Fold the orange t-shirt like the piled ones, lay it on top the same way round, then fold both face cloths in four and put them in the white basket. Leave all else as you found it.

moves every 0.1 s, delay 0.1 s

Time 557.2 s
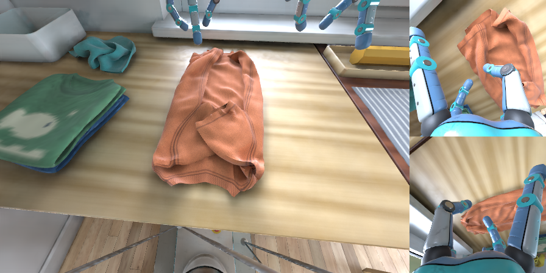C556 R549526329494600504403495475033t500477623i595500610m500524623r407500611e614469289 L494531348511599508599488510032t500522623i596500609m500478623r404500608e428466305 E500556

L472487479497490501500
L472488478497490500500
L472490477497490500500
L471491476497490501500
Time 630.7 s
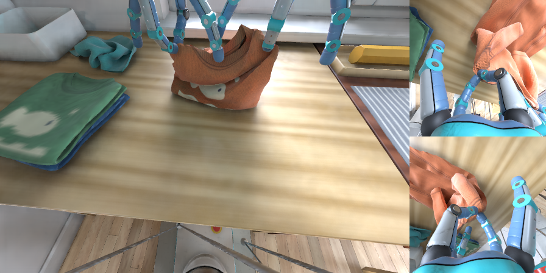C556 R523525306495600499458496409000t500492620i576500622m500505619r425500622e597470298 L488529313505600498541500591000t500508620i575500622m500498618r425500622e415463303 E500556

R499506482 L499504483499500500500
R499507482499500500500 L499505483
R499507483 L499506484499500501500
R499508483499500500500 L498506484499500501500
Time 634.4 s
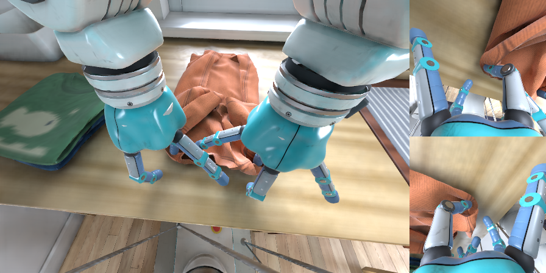C556 R519555271496599489459488410033t500477623i596500609m500523623r404500608e592494293 L484555276503599489541509591034t500524623i595500610m500477623r404500608e416481301 E500556

R500499499
L500499499500500500500
hold
hold
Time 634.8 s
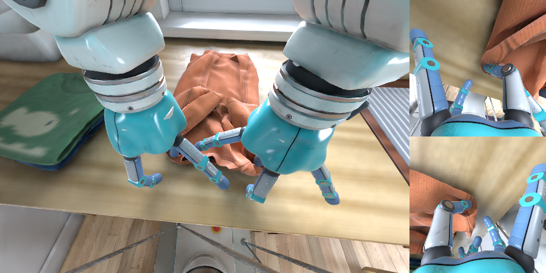C556 R519555271496599489459488410034t500477623i596500609m500524623r404500608e592494293 L484555275502599488541510591034t500524623i594500610m500476623r404500608e417481301 E500556

R500492499 L500492500
R501485499 L499486500501500500500
R501479500501500501500 L499480501502500500500
R502476501502501501500m500499500 L498476501502501500500t500499500
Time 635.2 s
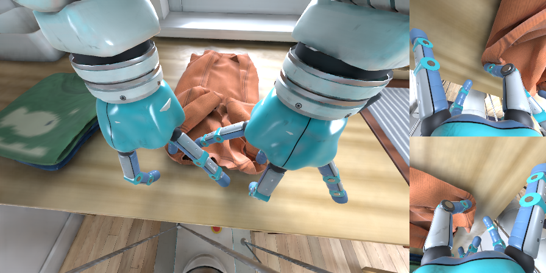C556 R520551271496599489459488410034t500477623i596500609m500524623r404500608e592493294 L484551275502599489541509591034t500524623i594500610m500476623r404500608e416480302 E500556

R504473503502505500500 L496473504503505499500
R507472506502510500500 L494472508504510498500t500498499i502500498m500502499
R512473513503513500500t500504499i499500501m500494498r501500501 L490473514504513498500t500499500i503500497m500501500
R517476519503515500500t500501500i500500499m500499500r500500501 L486476519503514498500t500499500i502500498m500501500
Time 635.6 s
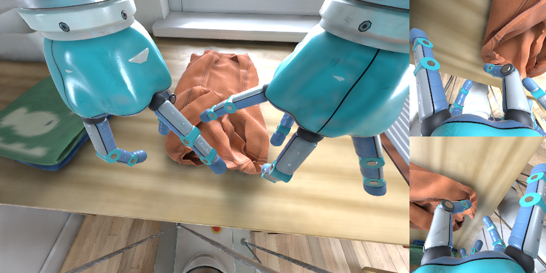C556 R522540273494600493450491414032t500477623i596500609m500523623r404500608e594486295 L482540278504600494550504586032t500522623i594500610m500477623r404500608e414472302 E500556

R520478522503515500500t500504499i499500501m500494498r501500501 L484478523504515497500t500496498i501500499m500505498r501500501
R521481524503515500500t500499501i501500499m500502501r500500499 L483480524504515497500t500499500i502500498m500501500r499500500
R521483523502515500500t500502499i500500501m500496499r501500500 L483483522503514498500i503500497
R521486522501515500500t500499501i500500499m500502501r498500498 L485486520502514499500t500502501i503500497m500498501
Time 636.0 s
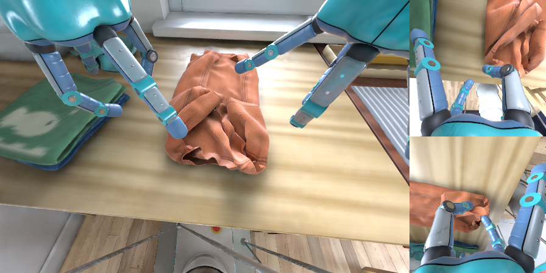C556 R531531284493600499432495427027t500479623i596500609m500520622r406500611e605478293 L475531288506600498568497573028t500520622i594500611m500479622r403500608e403462300 E500556

R520488521500516500500t500503499i499500501m500496499r498500498 L486487518502513499500t500497499i502500498m500505499r501500501
R520489521499516500500t500499501i500500499m500502501r497500497 L487488517502512499500t500499500i503500498m500499500
R520490521499515500500t500502499i501500499m500496499 L487490517501512500500t500496499i502500498m500505498
R520491521499515500500t500499501i502500498m500501501 L488491516501513500500t500501501i503500497m500499501r499500499
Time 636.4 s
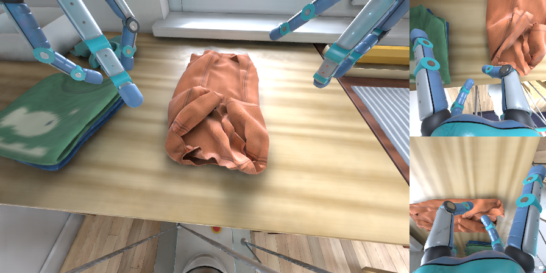C556 R540526293492600501417494445025t500480623i594500611m500519622r408500612e615473288 L469526296507600500581494559026t500520623i594500610m500480622r405500609e395457296 E500556

R519493519499514500500t500500501m500502501 L489493514501511500500t500498499i501500499m500504499
R516495516499512500500i503500497r495500495 L491495511501509500500t500501501i501500499m500499501
R512496512500509500500 L493497508500507500500m500499501
R509498509500507500500 L495498506500506500500e498495498
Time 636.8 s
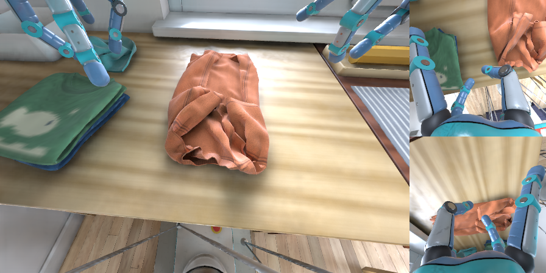C556 R547524301492600500408493463026t500480624i594500611m500520623r407500612e621470283 L465524302507600499589494545024t500519623i596500609m500482622r405500610e391455294 E500556

R505499504r497500497 Le498497499
Rr497500497 L499498500
R500498499
hold
